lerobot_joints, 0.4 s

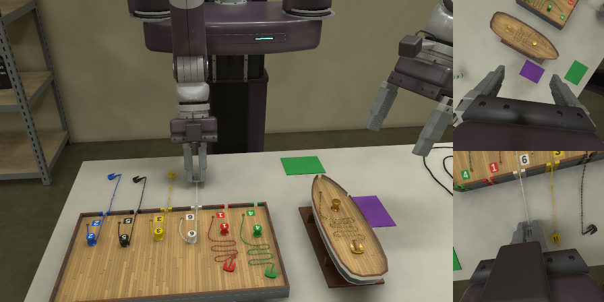R joints -22 21 71 87 19 -22 0, 381 -89 23, 38 2 -93, 5 -100 0, 18. L joints 19 32 25 88 37 38 62, 501 256 181, 19 -33 -93, -92 -38 -5, 94. Torso joints 820. Camera 1048 -43 493, -85 2 -52, 3 100 0
{"right_j1.pos": -21.7, "right_j2.pos": 21.1, "right_j3.pos": 71.2, "right_j4.pos": 86.9, "right_j5.pos": 18.9, "right_j6.pos": -21.6, "right_j7.pos": -0.1, "right_grip.pos": 19, "left_j1.pos": 19.4, "left_j2.pos": 31.6, "left_j3.pos": 24.6, "left_j4.pos": 87.8, "left_j5.pos": 37.2, "left_j6.pos": 37.9, "left_j7.pos": 62.1, "left_grip.pos": 100, "t1.pos": 819.9}

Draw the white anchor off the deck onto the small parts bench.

{"right_j1.pos": -22.0, "right_j2.pos": 20.7, "right_j3.pos": 71.7, "right_j4.pos": 87.3, "right_j5.pos": 18.6, "right_j6.pos": -22.1, "right_j7.pos": 0.4, "right_grip.pos": 12, "left_j1.pos": 19.4, "left_j2.pos": 31.5, "left_j3.pos": 24.6, "left_j4.pos": 87.8, "left_j5.pos": 37.2, "left_j6.pos": 37.9, "left_j7.pos": 62.1, "left_grip.pos": 100, "t1.pos": 819.9}
